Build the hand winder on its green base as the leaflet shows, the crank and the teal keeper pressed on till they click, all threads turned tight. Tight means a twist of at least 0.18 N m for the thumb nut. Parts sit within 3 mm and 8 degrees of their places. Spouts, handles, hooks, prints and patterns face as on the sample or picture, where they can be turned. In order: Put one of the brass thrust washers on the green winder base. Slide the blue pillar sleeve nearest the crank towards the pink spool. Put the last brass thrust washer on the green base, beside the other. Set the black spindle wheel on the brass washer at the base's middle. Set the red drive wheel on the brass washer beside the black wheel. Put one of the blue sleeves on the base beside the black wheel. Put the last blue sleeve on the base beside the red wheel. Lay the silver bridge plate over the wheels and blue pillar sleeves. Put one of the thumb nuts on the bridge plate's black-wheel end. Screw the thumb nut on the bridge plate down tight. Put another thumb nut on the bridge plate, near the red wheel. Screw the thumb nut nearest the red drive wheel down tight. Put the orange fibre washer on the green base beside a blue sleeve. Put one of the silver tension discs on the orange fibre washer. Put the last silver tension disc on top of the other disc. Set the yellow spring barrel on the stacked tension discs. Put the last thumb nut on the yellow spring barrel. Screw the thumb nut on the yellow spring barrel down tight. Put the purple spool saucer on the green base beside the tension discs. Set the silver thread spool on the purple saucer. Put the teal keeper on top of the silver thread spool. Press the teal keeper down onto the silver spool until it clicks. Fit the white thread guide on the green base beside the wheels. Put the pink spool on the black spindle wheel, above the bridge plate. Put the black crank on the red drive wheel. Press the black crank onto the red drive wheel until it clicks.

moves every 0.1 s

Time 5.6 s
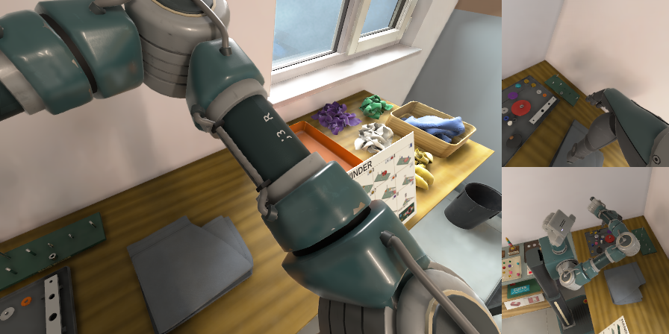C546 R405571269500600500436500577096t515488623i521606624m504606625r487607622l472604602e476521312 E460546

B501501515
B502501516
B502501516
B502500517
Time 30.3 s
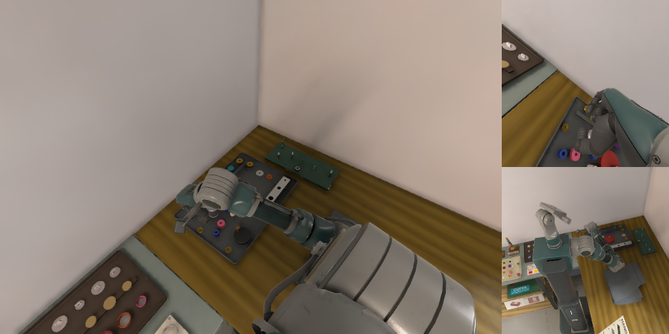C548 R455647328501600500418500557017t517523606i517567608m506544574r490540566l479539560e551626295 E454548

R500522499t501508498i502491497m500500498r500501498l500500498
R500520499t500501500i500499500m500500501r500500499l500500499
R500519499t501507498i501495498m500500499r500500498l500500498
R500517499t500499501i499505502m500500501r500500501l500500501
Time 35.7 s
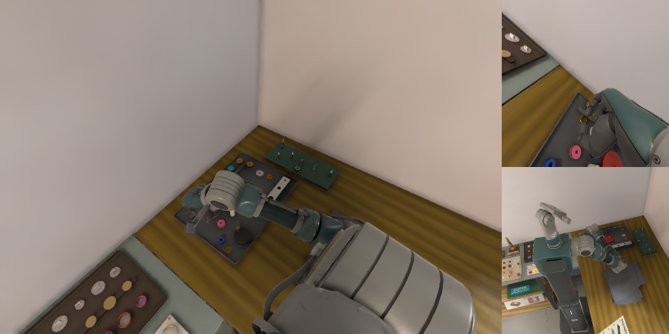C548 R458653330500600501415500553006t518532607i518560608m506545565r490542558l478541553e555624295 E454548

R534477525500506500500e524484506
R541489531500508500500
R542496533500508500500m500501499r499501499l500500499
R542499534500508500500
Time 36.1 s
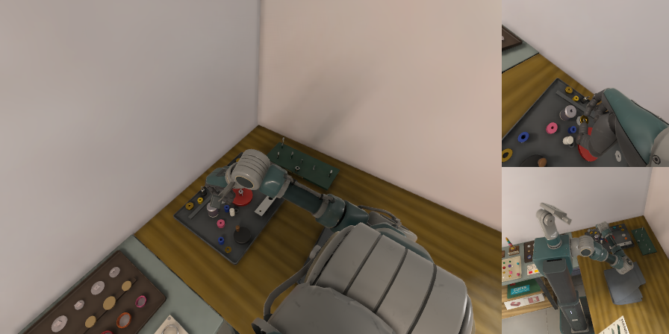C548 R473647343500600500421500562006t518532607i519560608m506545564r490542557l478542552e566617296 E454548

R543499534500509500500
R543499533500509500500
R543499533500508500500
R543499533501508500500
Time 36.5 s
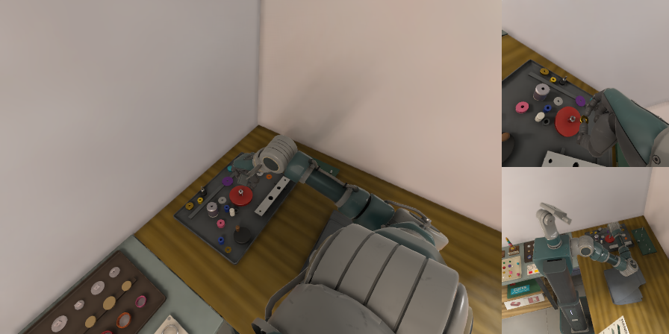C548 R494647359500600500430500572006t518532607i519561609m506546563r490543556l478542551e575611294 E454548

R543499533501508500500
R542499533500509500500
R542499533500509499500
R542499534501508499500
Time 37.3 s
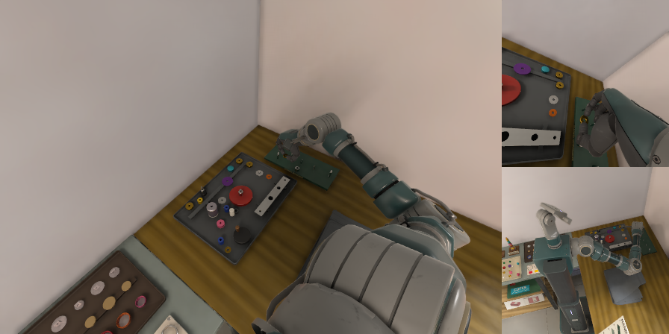C548 R530647388499600500450500587006t518532607i519561609m506546563r490543556l478542551e581604295 E454548

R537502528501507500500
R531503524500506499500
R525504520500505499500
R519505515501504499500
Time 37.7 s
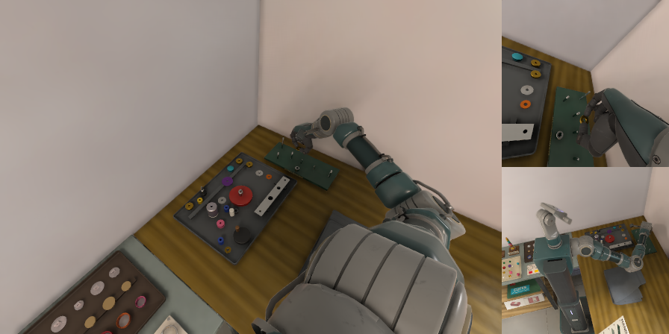C548 R541648397500600499457500590006t518532607i519561609m506546563r490543556l478542551e580602299 E454548

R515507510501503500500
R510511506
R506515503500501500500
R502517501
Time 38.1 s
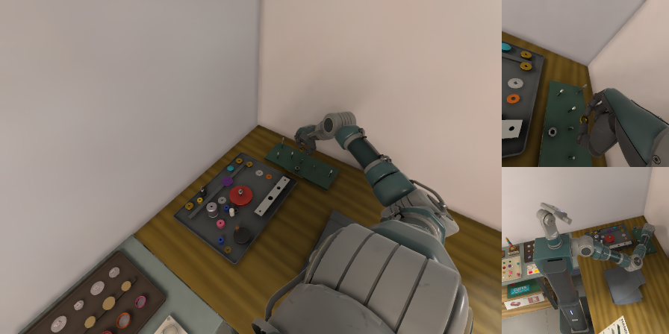C548 R546654401500600500459500591006t518532607i519561609m506546563r490543556l478542551e578602300 E454548

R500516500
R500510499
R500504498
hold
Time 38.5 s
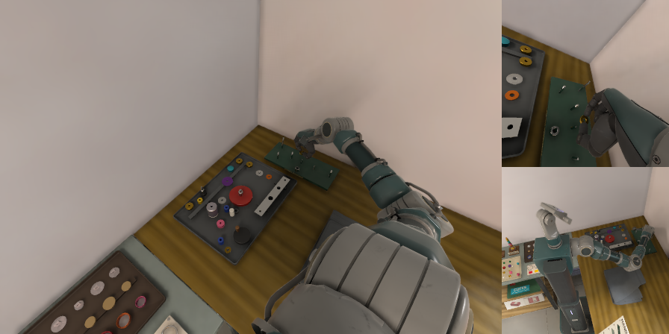C548 R546658401500600500459500591006t518532607i519561609m506546563r490543556l478542551e577604300 E454548

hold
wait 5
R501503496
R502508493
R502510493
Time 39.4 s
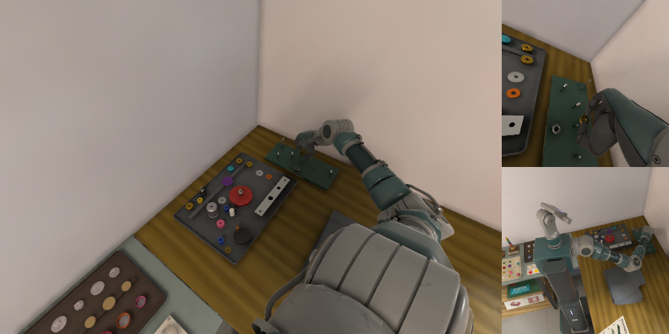C548 R547660400500600500459500591006t518532607i519561609m506546563r490543556l478542551e577605299 E454548

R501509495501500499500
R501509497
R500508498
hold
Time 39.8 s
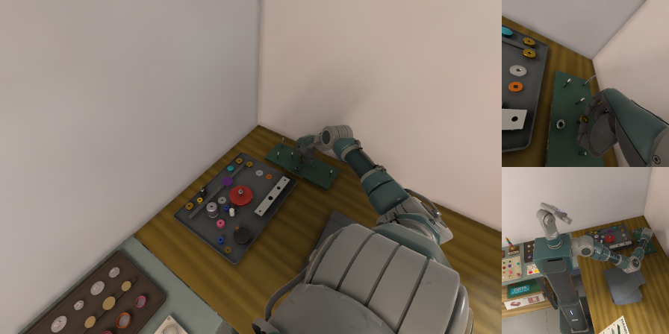C548 R547664399501600500459500591006t518532607i519561609m506546563r490543556l478542551e576606298 E454548

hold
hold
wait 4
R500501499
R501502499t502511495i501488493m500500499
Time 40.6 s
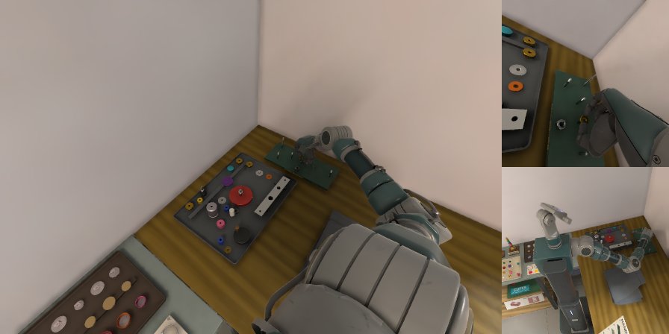C548 R547664399501600501459500591006t518532607i519561609m506546563r490543556l478542551e576607298 E454548

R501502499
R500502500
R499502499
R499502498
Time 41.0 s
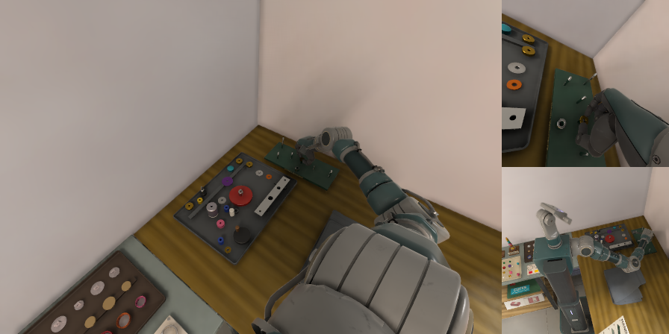C548 R548666399501600500459500591007t519531608i518560608m506546562r490543556l478542551e576607298 E454548

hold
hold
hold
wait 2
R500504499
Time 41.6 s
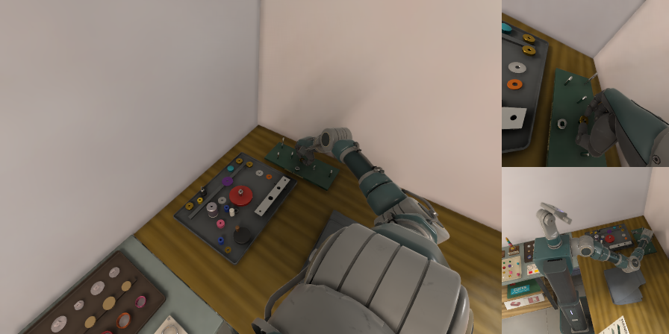C548 R548666399501600501459500591007t519531608i518560608m506546562r490543556l478542551e576607298 E454548

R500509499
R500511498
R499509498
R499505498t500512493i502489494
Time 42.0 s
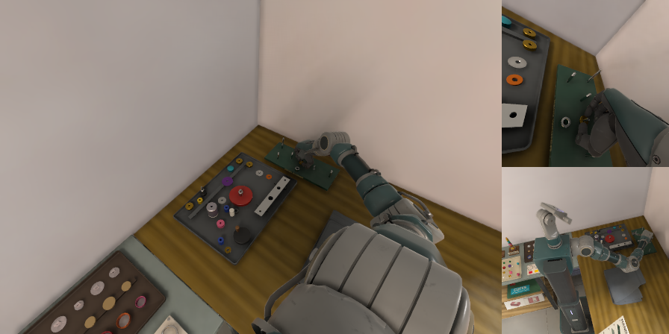C548 R547671399501600500459500591007t519531608i518560608m506546562r490543556l478542551e574608298 E454548

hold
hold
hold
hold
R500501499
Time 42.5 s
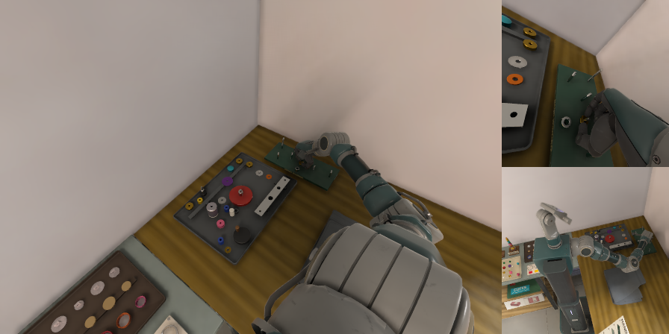C548 R547671399501600500459500591007t519531607i518560608m506546562r490543556l478542551e574609298 E454548

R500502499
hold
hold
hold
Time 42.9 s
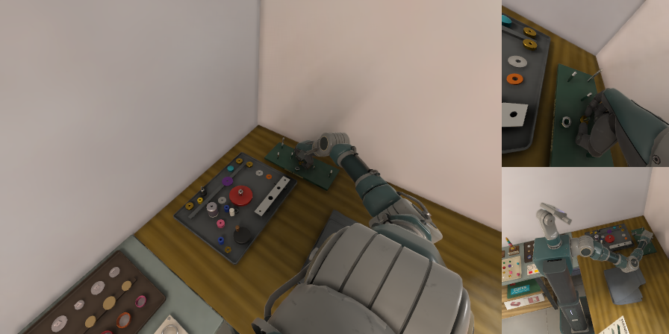C548 R547671399501600501459500591007t519531607i518560608m506546562r490543556l478542551e574609299 E454548

hold
hold
R500500498
Rt500509496i502491496
Rt500503499i501497499
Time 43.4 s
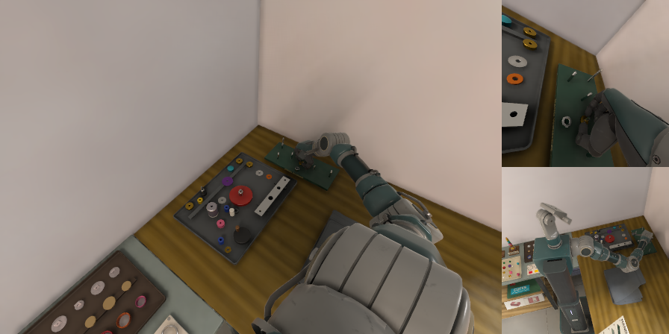C548 R547671399501600500459500591007t519531607i518560608m506546562r490543556l478542551e574609298 E454548

Rt500499500i500501500
Rt500498500
Rt500497500i499502500
Rt500497500i499503500
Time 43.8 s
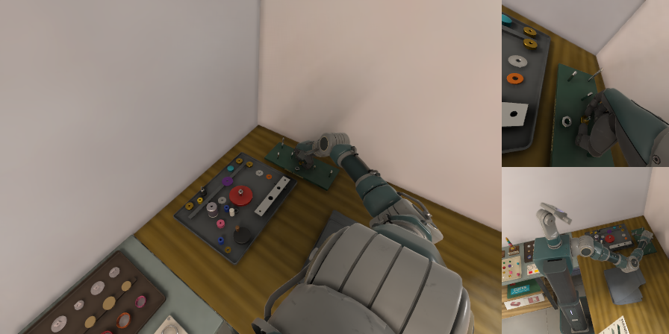C548 R547671399501600500459500591008t518530607i518561608m506546562r490543556l478542551e574609298 E454548

Rt500494501i499508500m500499502r500499501l500499501
Rt499494501i499508500m500498506r500500503l500500503
Rt498494500i499507500m500498507r500499504l500499504
Ri499502500m500499507r501497505l501497504
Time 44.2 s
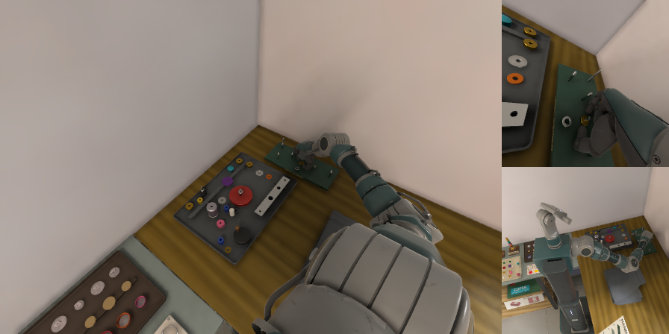C548 R547671399501600500459500591017t518524607i517569608m506543567r490542559l478541554e574609298 E454548

R500499499i500499500m500500506r501497504l501498505
Rt500502499i500498499m500500505r500499506l501499505
Rt501507498i501494498m500500501r500501502l501500501
Rt501512497i502491496m500500497r500501498l501501498
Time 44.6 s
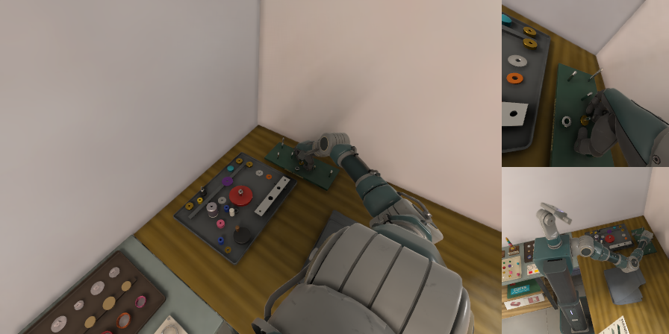C548 R548671399501600500459500591016t517524606i517567607m506543574r490540565l479539559e574609298 E454548

Rt501511497i502491497r500500497
Rt500498502i499504502m500500502r500500502l500500502
Rm500500502r500500502l500499503
R499495499m500500502r500500502
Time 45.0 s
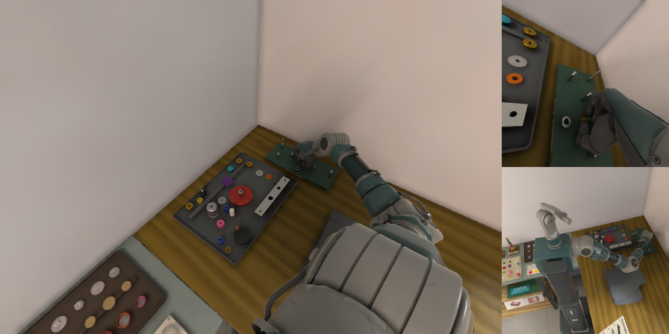C548 R547671399501600501459500591010t517530605i518566607m506543573r490540564l479539559e574609298 E454548

R499490498t500495501m500500502r500500502
R499478498i500501500
R500467498i500501500
R497459495500497500500
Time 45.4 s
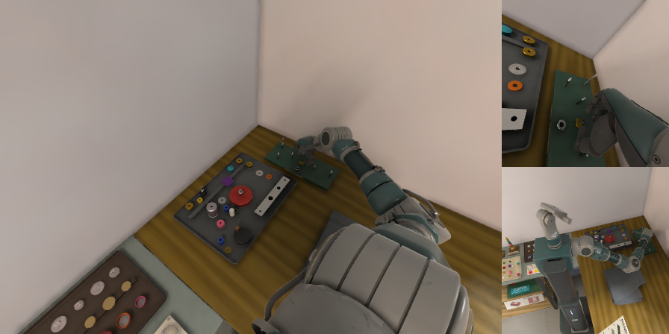C548 R547663399501600501459500591016t517525606i517569608m506543575r490540566l479539559e577606298 E454548

R491457490500491500500
R487464484500486500500
R485476482500482500500
R484489481500481500500
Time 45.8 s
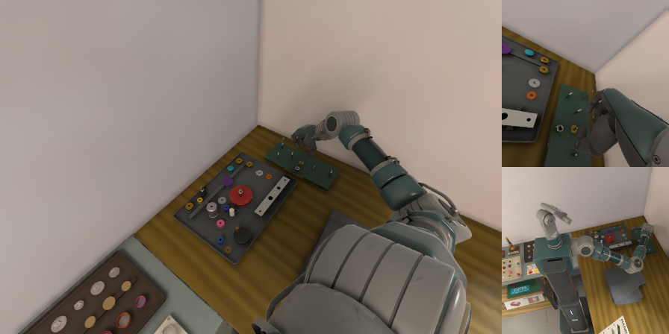C548 R543649394501600501444499583016t517525606i517569608m506543575r490540566l479539559e581601297 E454548

R483495481500480500500
R483498481500480500500
R483499481500481500500
R483500480499481500500
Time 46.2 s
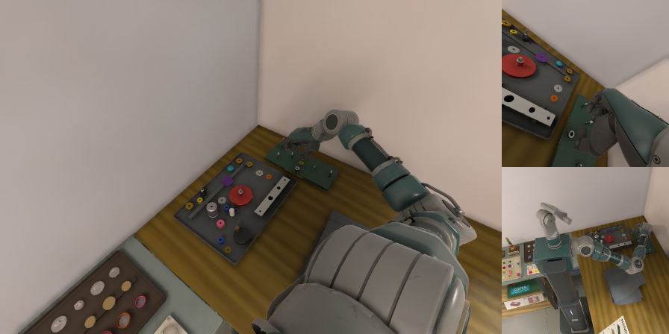C548 R536647387500600501423499563016t517525606i517569608m506543575r490540566l479539559e582601296 E454548

R484500480499481500500
R484500481500481500500
R483499481500480500500
R483499481500480500500
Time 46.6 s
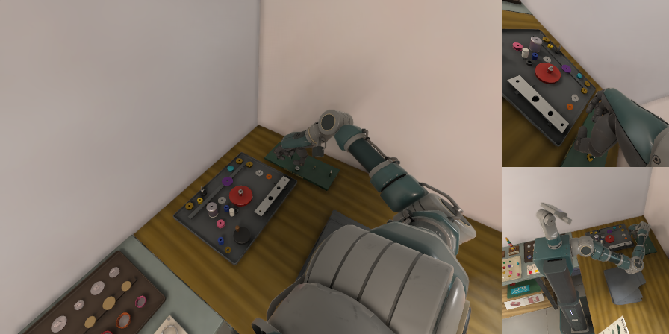C548 R530648380500600501410500543016t517525606i517569608m506543575r490540566l479539559e582601296 E454548

R484499481500481500500
R484500481500481500500
R483500481500481500500
R483500481500481500500
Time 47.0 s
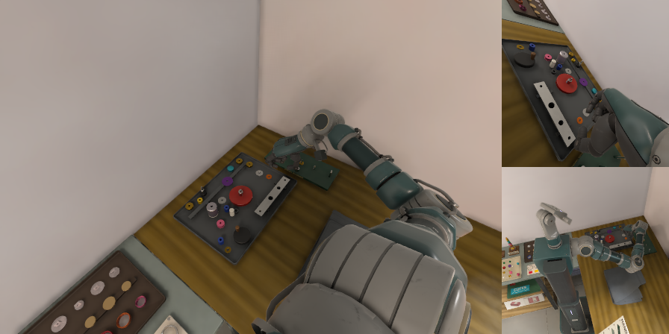C548 R522648372500600501401500512016t517525606i517569608m506543575r490540566l479539559e581600298 E454548

R484499481499481499500
R484499481499481499500e497493510
R484500481500480500500
R484500481500480500500
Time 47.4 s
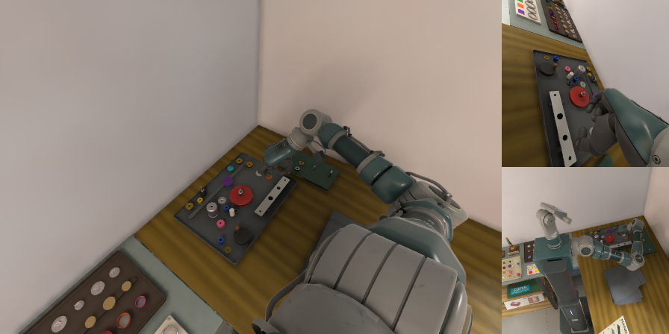C548 R516648365501600501401501487016t517525606i517569608m506543575r490540566l479539559e580598302 E454548

R484499481500481500500
R484499481500481500500
R484500480500481500500
R484500481500481500500
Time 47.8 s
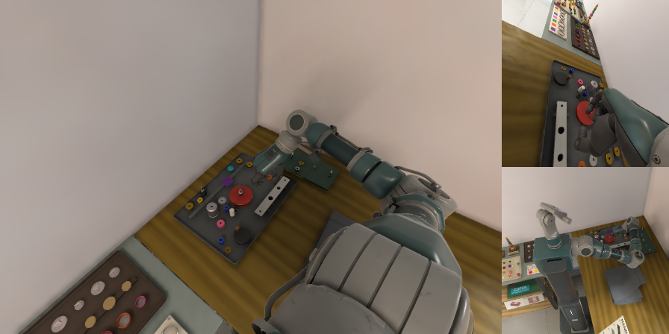C548 R509648358500600501408500460016t517525606i517569608m506543575r490540566l479539559e577598306 E454548

R484499481499481500500
R484499481499481500500
R484499481500481500500
R484500481500481500500
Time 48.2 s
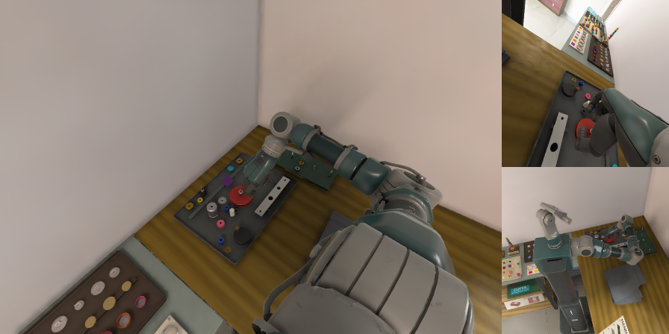C548 R503648350500600500423500436016t517525606i517569608m506543575r490540566l479539559e573598310 E454548

R484500481500481500500
R484500481500481500500
R484500481500481500500
R484500480500481500500
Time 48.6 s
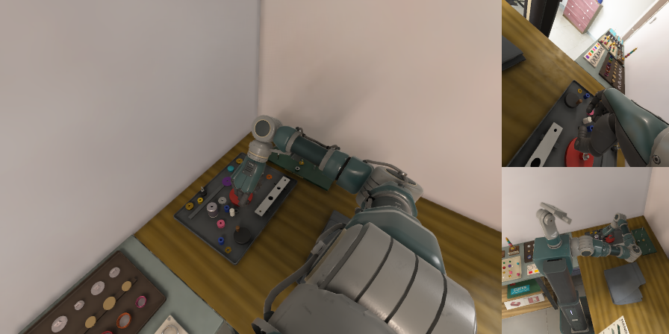C548 R495648342500600501447500415016t517525606i517569608m506543575r490540566l479539559e567600314 E454548

R484499480500481499500
R484499481500481499500e482503510
R484500481500481500500e483499512
R484501481500481500500e484497512
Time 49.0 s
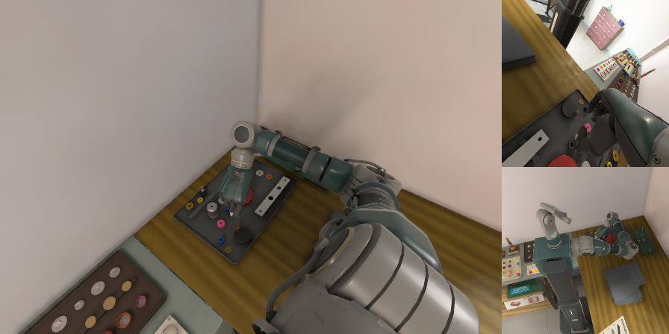C548 R488648334500600501473501404016t517525606i517569608m506543575r490540566l479539559e560601318 E454548

R484501481500481500500e483495513
R484502481500481500500e482493514
R484502481499481500500e481492514
R484504481499481500500e478497511
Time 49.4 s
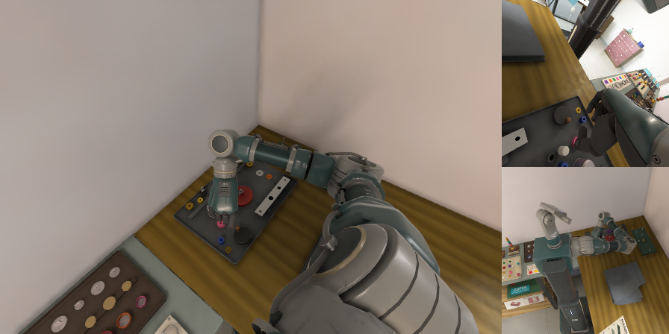C548 R482649328500600501497501400016t517525606i517569608m506543575r490540566l479539559e552599323 E454548

R484505481500481500500e477499509
R484507481500482500500e478499508
R486508484500484500500e480497508
R490510487500487500500e483499505
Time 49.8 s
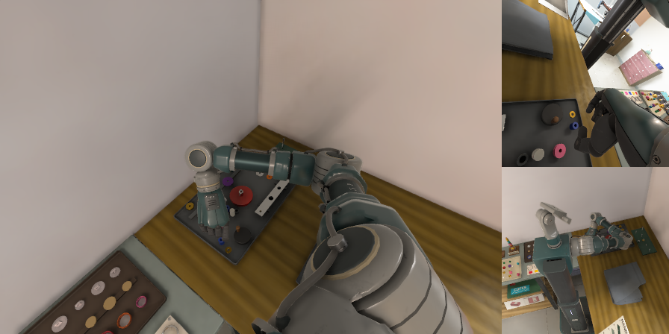C548 R475652320500600500527500404016t517525606i517569608m506543575r490540566l479539559e543599327 E454548

R493511490500491500500
R495516493500494500500
R498522496
R500524498
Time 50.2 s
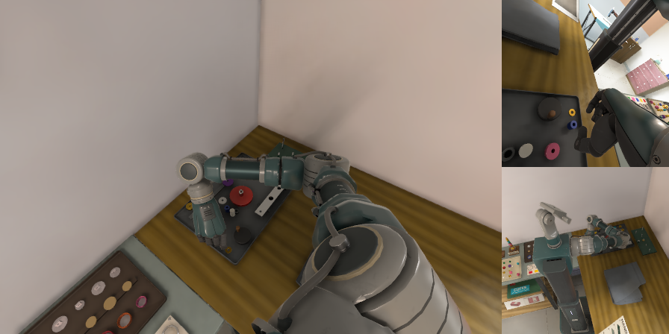C548 R473659317500600500536500407016t517525606i517569608m506543575r490540566l479539559e539601326 E454548

R500521499
R499515499
R500507499
hold
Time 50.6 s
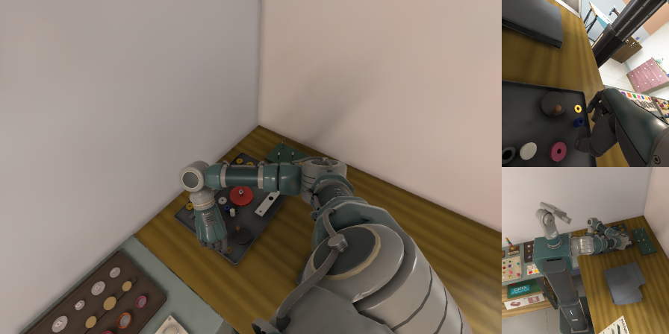C548 R473665317500600500536500407016t517525606i517569608m506543575r490540566l479539559e538603325 E454548

hold
hold
hold
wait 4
R500507501
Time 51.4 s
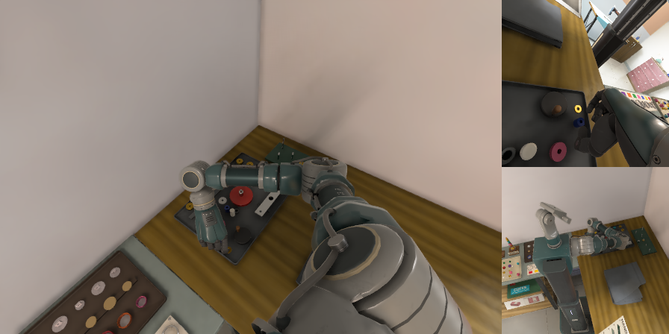C548 R473666317500600500536500407016t517525606i517569608m506543575r490540566l479539559e538603325 E454548

R500513502
R500514501
R499509500
R500504499
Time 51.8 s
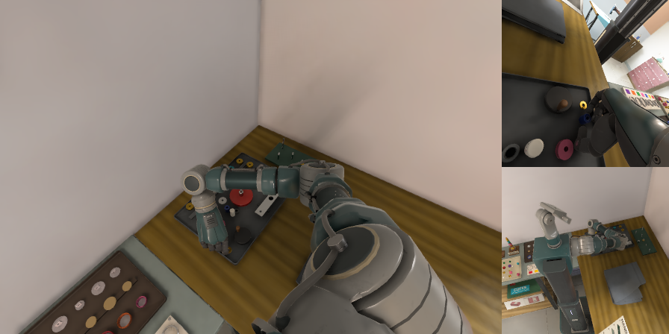C548 R473671318500600500536500407016t517525606i517569608m506543575r490540566l479539559e537605324 E454548

R500501498
hold
Rt500503500i500497500
Rt500505500i501495500
hold
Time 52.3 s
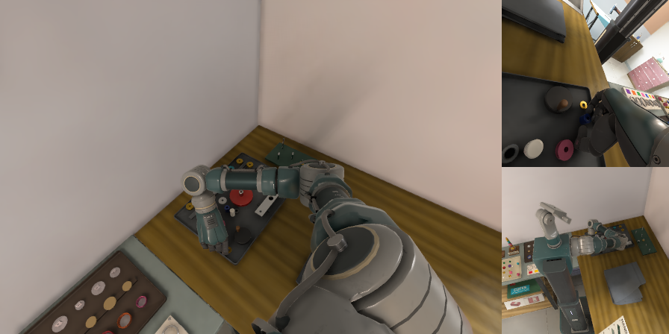C548 R473671318500600500536500407014t517526606i517568608m506543575r490540566l479539559e537605324 E454548

Ri501495500
Rt500502500i500495500
Ri500495500
Rt500502500i500495500
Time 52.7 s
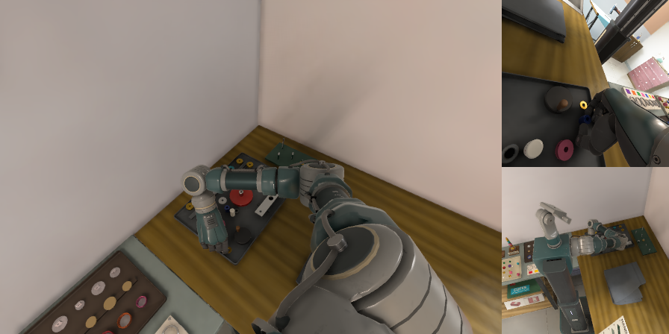C548 R473671318500600500536500407007t517530607i518562608m506543575r490540566l479539559e537605324 E454548

Rt500499500i500499500
Rt500501498i500498498m500500498r500500498l500500499
Rt501503498i501497498m500500497r500500497l501500497
Rt501505498i501496498m500500497
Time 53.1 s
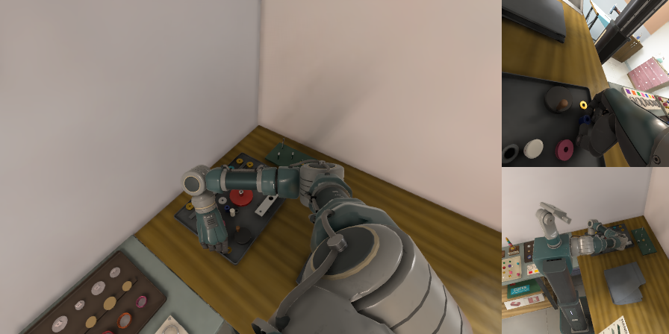C548 R473671318500600500536500407006t517531606i518560607m506543573r490540565l479539558e537605324 E454548

Rm500500497r500500497
Rt500503499m500500497r500500497l500500497
Rm500500497
Rm500500497r500500497
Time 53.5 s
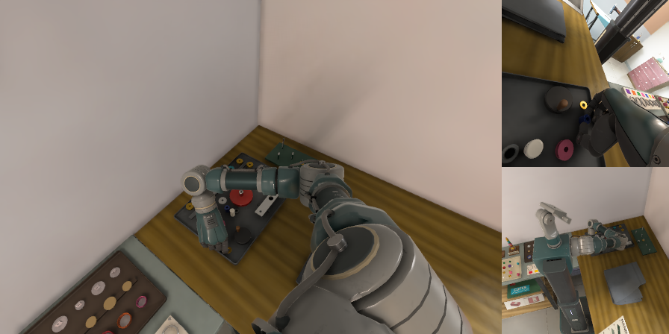C548 R473671318500600500536500407004t518532606i518560608m506543570r491540562l479539555e537605324 E454548

R500499499500499500500m500500497l500501498
R497497502500496500500
R494495504500492500500m500501498r499501498
R491496506500488500500
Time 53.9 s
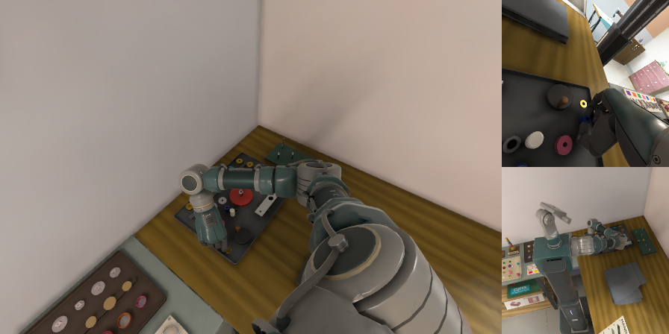C548 R471670319500600500541500409004t518532606i518560608m506543566r490540559l479540553e534605325 E454548

R490498507500486500500m500501498l500501499e480495507
R490499507500486500500e480491509
R492499506501488500500r500502499e483492507
R494500505501490500500e486494504
